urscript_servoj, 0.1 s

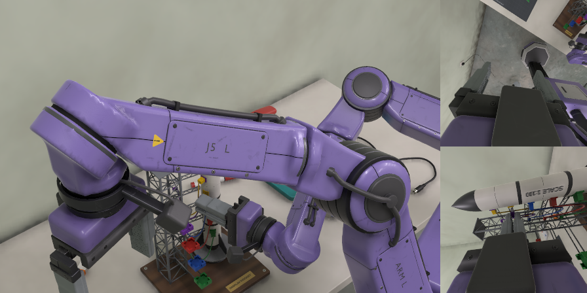R joints 102 2 59 105 -31 120 -9, 550 57 215, 100 0 0, 0 0 -100, 7. L joints 160 -7 -65 62 84 -149 8, 368 470 562, 0 0 -100, 0 -100 0, 94. Torso joints 729. Camera 11 765 1132, 44 -62 -65, -82 -57 -1
servoj([1.7851, 0.0292, 1.0366, 1.8402, -0.5438, 2.0978, -0.1519]) # right
rq_move(237) # right
servoj([2.7901, -0.1199, -1.1309, 1.0852, 1.4702, -2.6049, 0.1329]) # left
rq_move(0) # left
set_torso([0.729])

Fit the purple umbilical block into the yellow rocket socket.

servoj([1.7866, 0.0302, 1.0340, 1.8403, -0.5462, 2.1023, -0.1506]) # right
rq_move(255) # right
